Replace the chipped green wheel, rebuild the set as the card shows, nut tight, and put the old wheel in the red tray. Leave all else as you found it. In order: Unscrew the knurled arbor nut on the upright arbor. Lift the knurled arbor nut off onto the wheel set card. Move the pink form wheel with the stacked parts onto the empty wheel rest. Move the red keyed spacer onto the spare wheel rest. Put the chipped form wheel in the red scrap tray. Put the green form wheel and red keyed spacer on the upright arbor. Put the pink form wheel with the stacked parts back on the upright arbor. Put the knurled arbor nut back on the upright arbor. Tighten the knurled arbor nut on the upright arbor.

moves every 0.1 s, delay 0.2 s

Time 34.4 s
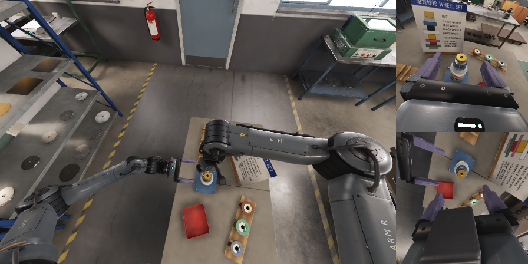C561 R511655291500600500587500549094e580572275 L492682292594534495494500400094e375622251

hold
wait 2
R500502500 L500502500
R500507500e500507500 L500507500e500507500
R500514500e500514500 L500514500e500515500
R500520499e500520500 L500520499e500520500
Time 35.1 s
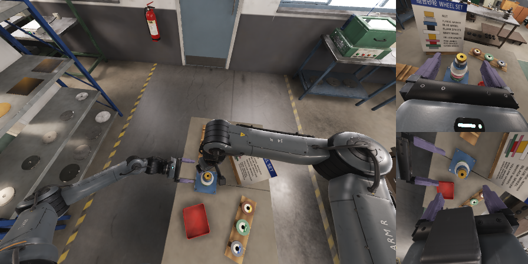C561 R511655291500600500587500549094e580573275 L492682292594534495494500400094e375623251

R500524500e500523500 L500524500e501522500
R500525500e500524500 L500525500e502523500
R500522500e500521500 L500522500e501521500
R500520500e500520500 L500520500e500520500
R500520500e500520500 L500520500e500520500
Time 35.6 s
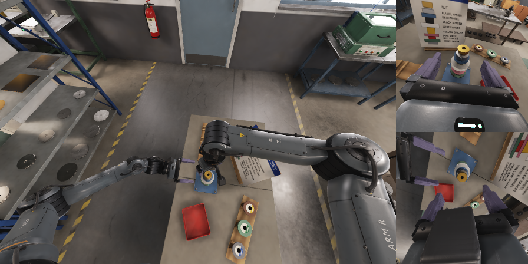C561 R511657291500600500587500549094e580574275 L492683292594534495494500400094e376624251

R500519500e500520500 L500520500e500520500
R500519500e500519500 L500519500e500520500
R500520500e500520500 L500520500e500520500
R500520500e500520500 L500520500e500520500
R500520500e500520500 L500520500e500520500
